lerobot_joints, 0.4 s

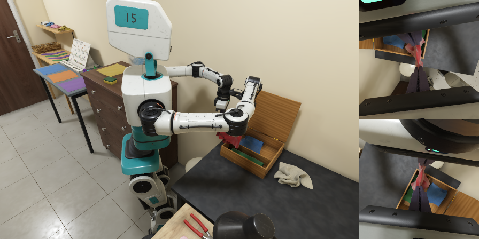R joints 94 20 -87 77 97 -96 -90, 509 -83 220, -7 4 -100, 54 84 -1, 2. L joints 87 9 -80 92 85 -98 49, 432 -30 207, 5 -3 -100, -55 -84 0, 3. Torso joints 380. Base. Camera 43 -888 883, 14 81 -58, 98 -17 0
{"right_j1.pos": 94.5, "right_j2.pos": 20.4, "right_j3.pos": -87.0, "right_j4.pos": 76.9, "right_j5.pos": 97.5, "right_j6.pos": -95.8, "right_j7.pos": -90.0, "right_grip.pos": 1, "left_j1.pos": 87.3, "left_j2.pos": 8.7, "left_j3.pos": -79.6, "left_j4.pos": 91.6, "left_j5.pos": 84.8, "left_j6.pos": -97.7, "left_j7.pos": 48.8, "left_grip.pos": 2, "t1.pos": 380.1, "forward.pos": 0.0, "left.pos": 0.0, "turn_left.pos": 0.0}

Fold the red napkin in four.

{"right_j1.pos": 94.1, "right_j2.pos": 24.6, "right_j3.pos": -88.6, "right_j4.pos": 71.5, "right_j5.pos": 96.8, "right_j6.pos": -94.1, "right_j7.pos": -85.1, "right_grip.pos": 0, "left_j1.pos": 87.4, "left_j2.pos": 1.0, "left_j3.pos": -80.6, "left_j4.pos": 73.7, "left_j5.pos": 83.1, "left_j6.pos": -94.6, "left_j7.pos": 24.1, "left_grip.pos": 1, "t1.pos": 380.6, "forward.pos": 0.0, "left.pos": 0.0, "turn_left.pos": 0.0}
